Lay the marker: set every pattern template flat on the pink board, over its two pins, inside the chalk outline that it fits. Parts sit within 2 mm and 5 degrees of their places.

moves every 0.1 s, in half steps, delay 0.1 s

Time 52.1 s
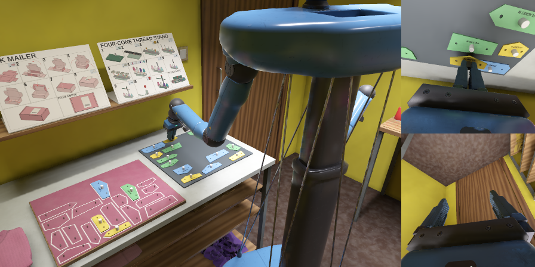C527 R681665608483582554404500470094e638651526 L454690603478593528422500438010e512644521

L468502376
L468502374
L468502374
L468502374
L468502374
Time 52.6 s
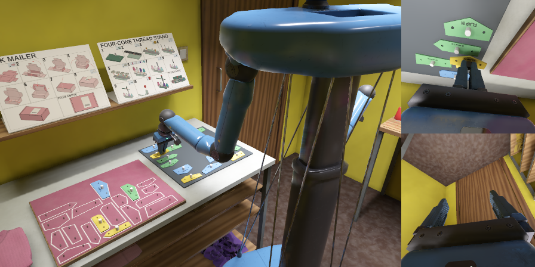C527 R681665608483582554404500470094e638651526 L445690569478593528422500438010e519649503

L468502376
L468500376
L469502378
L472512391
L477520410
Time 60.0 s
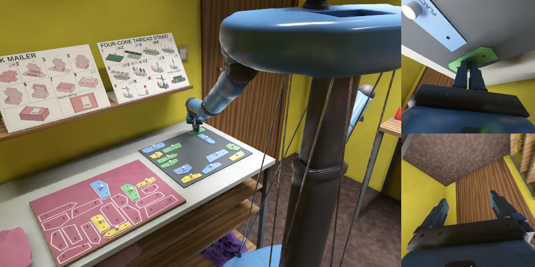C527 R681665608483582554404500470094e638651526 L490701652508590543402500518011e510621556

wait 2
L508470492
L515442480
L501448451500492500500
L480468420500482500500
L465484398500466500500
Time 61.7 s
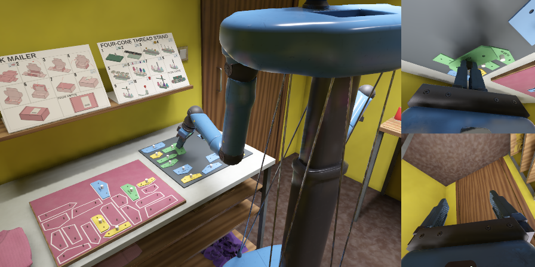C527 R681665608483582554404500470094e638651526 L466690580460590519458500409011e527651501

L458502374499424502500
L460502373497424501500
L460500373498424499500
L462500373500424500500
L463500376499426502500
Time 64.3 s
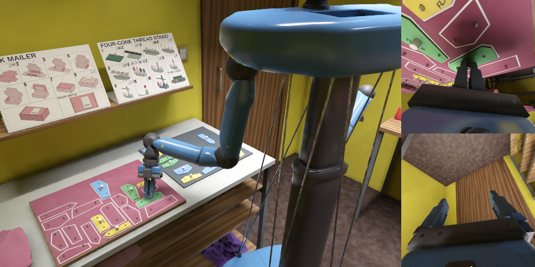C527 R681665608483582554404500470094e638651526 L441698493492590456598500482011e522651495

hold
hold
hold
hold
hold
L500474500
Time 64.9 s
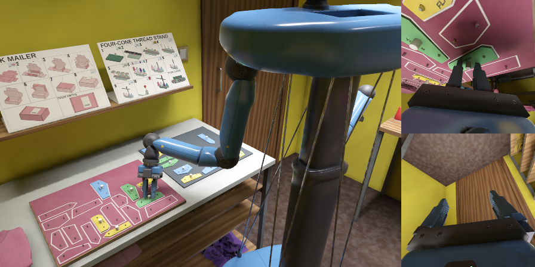C527 R681665608483582554404500470094e638651526 L441698493492590456598500482026e522651495

L506452507
L536464539504504500500
L567488574507508499500
L583500591512514497500
L584502594518518494500
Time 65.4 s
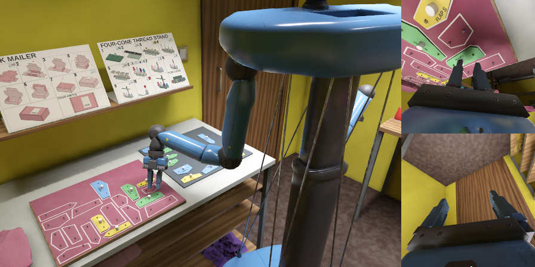C527 R681665608483582554404500470094e638651526 L448691501491591459598500479026e526651494

L584504594518520493500
L584504594518520493500
L584504594520520493500
L586502595519520491500
L588502596520520489500
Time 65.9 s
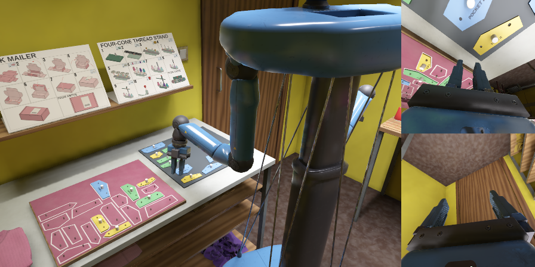C527 R681665608483582554404500470094e638651526 L471692527489597476592501461026e535651489

L586502595520520489500
L586502595518522488500
L586502595518522488500
L586502595515520489500
L587502593513518490500
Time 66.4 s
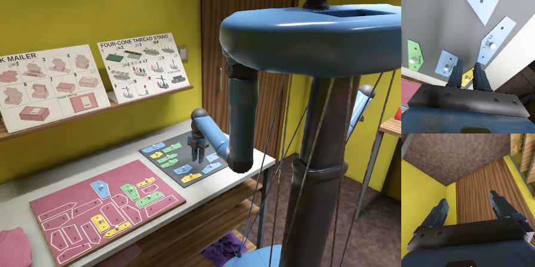C527 R681665608483582554404500470094e638651526 L495692553496600494583500444026e534651488

L587500593508514492500
L585500592
L585500592501502498500
L586500590
L586500590
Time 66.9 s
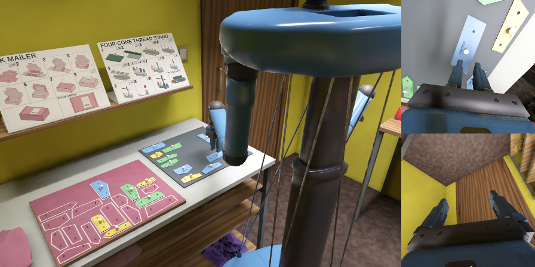C527 R681665608483582554404500470094e638651526 L518692578500600499576500436026e530651502

L582502589
L573510579
L562516565
L536512537
hold
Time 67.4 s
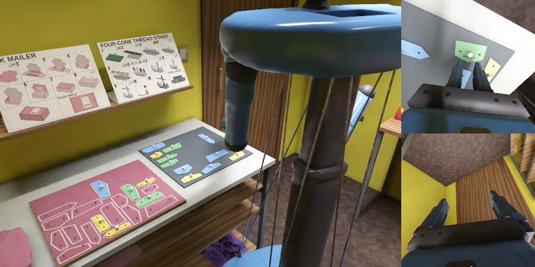C527 R681665608483582554404500470094e638651526 L538694600500600499576500436026e534646521

L500500500
L498500499
L500504500
L501518503
L504530502
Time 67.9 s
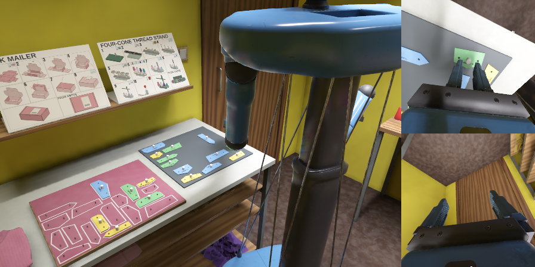C527 R681665608483582554404500470094e638651526 L540695602500600500576500436026e534646523

L502528501
L500522500
hold
L500502500
L500500500500500500474
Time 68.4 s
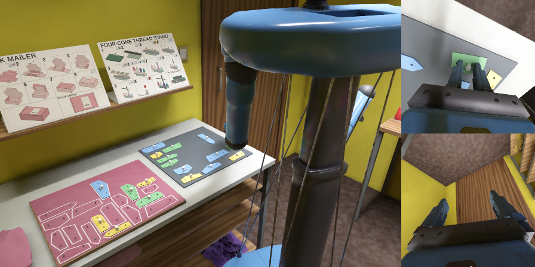C527 R681665608483582554404500470094e638651526 L540701602500600500576500436026e534646522

hold
hold
hold
hold
hold
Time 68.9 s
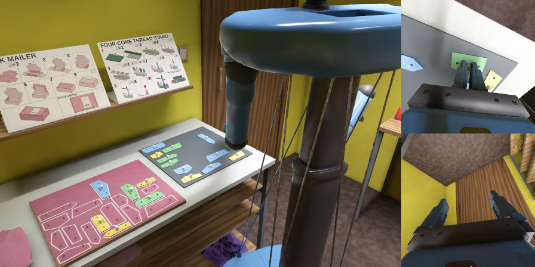C527 R681665608483582554404500470094e638651526 L540701602500600500576500436011e534646523

hold
hold
L500466500
L493436495500502500500
L456446464500514500500
L417470430500528500500
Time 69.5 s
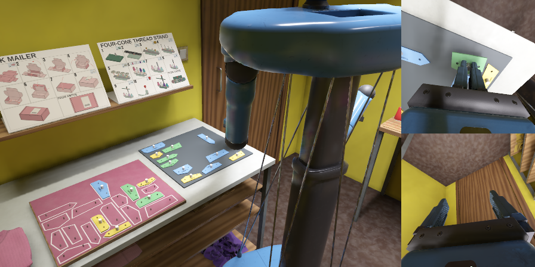C527 R681665608483582554404500470094e638651526 L538693601500600500575500434011e534646523

L399488414500550500500
L398498412499570502500
L398502412499578502500
L399502414497578501500
L399502416497580501500
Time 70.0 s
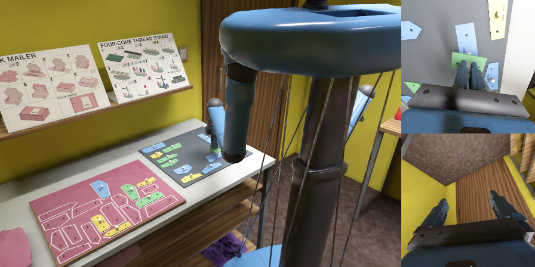C527 R681665608483582554405500470094e638651526 L511690578501600501528501404011e530650504

L399502416499580502500
L399502414499578502500
L401500415499576502500
L403500416499576502500
L402502418497576501500
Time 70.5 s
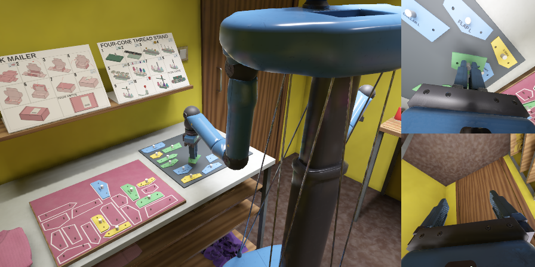C527 R681665608483582554405500470094e638651526 L484690555501600501456501410011e531651494

L402502418497576503500
L402500418499576502500
L400500417499576502500
L398502414499578502500
L398502414497580501500
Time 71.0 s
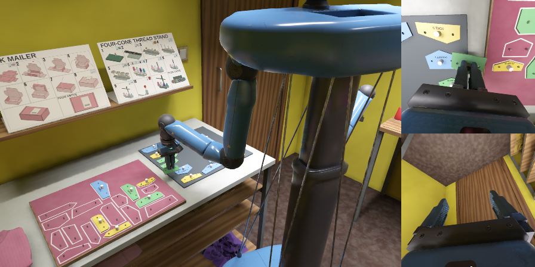C527 R681665608483582554404500470094e638651526 L458690533500600501408501461011e527651495

L398500414497580501500
L397500415499580502500
L397500415499580502500
L398500414499580502500
L398500412499580502500
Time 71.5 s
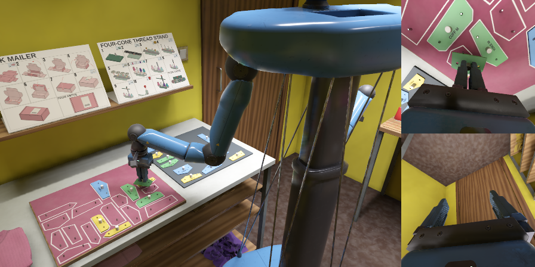C527 R681665608483582554405500470094e638651526 L430690510500600500406500535011e509648496

L408508420499572502500
L420518432499562502500
L449516457499540502500
L479506483499516502500
hold
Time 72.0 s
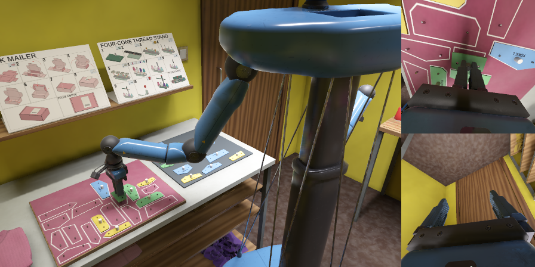C527 R681665608483582554405500470094e638651526 L410693493500600501437500578011e490641492

hold
hold
hold
L500512500
L500524500500502500500
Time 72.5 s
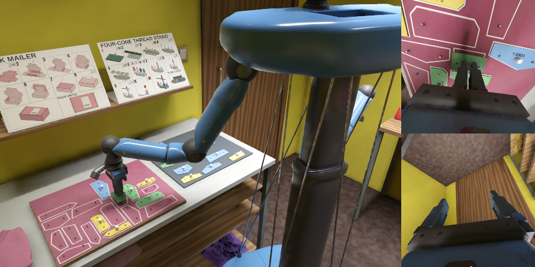C527 R681665608483582554404500470094e638651526 L410693493499600500437499578011e490641492

L500526500
L500524500
L500514500
hold
hold
